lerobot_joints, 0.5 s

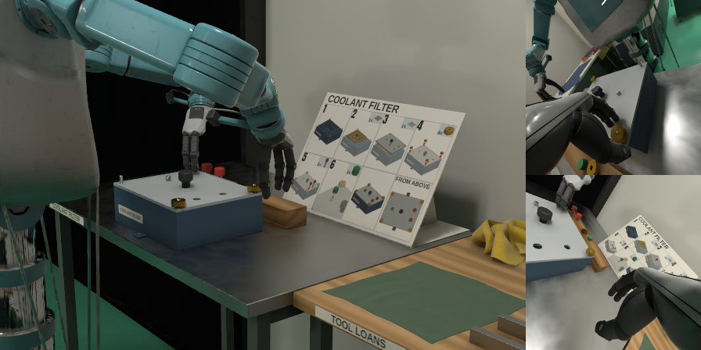R joints 42 72 -64 120 47 -44 32, 416 -284 147, 0 0 -100, 91 41 0, 49, tips 16 15 124, 23 79 125, 6 79 125. L joints 69 11 -74 34 103 -90 -112, 495 125 108, -1 0 -100, 64 77 -1, 46, tips 15 -17 125, 24 -77 125, 6 -77 126. Torso joints 418. Base. Camera -445 -1349 511, 60 76 -24, 79 -62 0
{"right_j1.pos": 41.9, "right_j2.pos": 72.0, "right_j3.pos": -63.7, "right_j4.pos": 119.6, "right_j5.pos": 46.6, "right_j6.pos": -44.2, "right_j7.pos": 32.4, "right_grip.pos": 51, "right_thumb_x.pos": 15.6, "right_thumb_y.pos": 15.3, "right_thumb_z.pos": 124.2, "right_index_x.pos": 23.4, "right_index_y.pos": 79.0, "right_index_z.pos": 125.3, "right_middle_x.pos": 6.1, "right_middle_y.pos": 78.8, "right_middle_z.pos": 125.3, "left_j1.pos": 68.8, "left_j2.pos": 11.2, "left_j3.pos": -74.3, "left_j4.pos": 34.0, "left_j5.pos": 103.1, "left_j6.pos": -89.5, "left_j7.pos": -112.5, "left_grip.pos": 47, "left_thumb_x.pos": 15.2, "left_thumb_y.pos": -16.6, "left_thumb_z.pos": 124.9, "left_index_x.pos": 24.0, "left_index_y.pos": -77.2, "left_index_z.pos": 125.3, "left_middle_x.pos": 6.0, "left_middle_y.pos": -76.9, "left_middle_z.pos": 125.5, "t1.pos": 417.5, "forward.pos": 0.0, "left.pos": 0.0, "turn_left.pos": 0.0}

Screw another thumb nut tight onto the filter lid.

{"right_j1.pos": 41.9, "right_j2.pos": 72.0, "right_j3.pos": -63.7, "right_j4.pos": 119.5, "right_j5.pos": 46.7, "right_j6.pos": -44.0, "right_j7.pos": 32.3, "right_grip.pos": 51, "right_thumb_x.pos": 16.1, "right_thumb_y.pos": 15.5, "right_thumb_z.pos": 124.2, "right_index_x.pos": 23.5, "right_index_y.pos": 79.2, "right_index_z.pos": 125.3, "right_middle_x.pos": 6.1, "right_middle_y.pos": 78.9, "right_middle_z.pos": 125.3, "left_j1.pos": 64.0, "left_j2.pos": 25.7, "left_j3.pos": -73.6, "left_j4.pos": 59.7, "left_j5.pos": 103.3, "left_j6.pos": -70.1, "left_j7.pos": -80.7, "left_grip.pos": 47, "left_thumb_x.pos": 15.3, "left_thumb_y.pos": -16.6, "left_thumb_z.pos": 124.9, "left_index_x.pos": 24.4, "left_index_y.pos": -77.0, "left_index_z.pos": 125.3, "left_middle_x.pos": 5.9, "left_middle_y.pos": -76.8, "left_middle_z.pos": 125.6, "t1.pos": 417.8, "forward.pos": 0.0, "left.pos": 0.0, "turn_left.pos": 0.0}
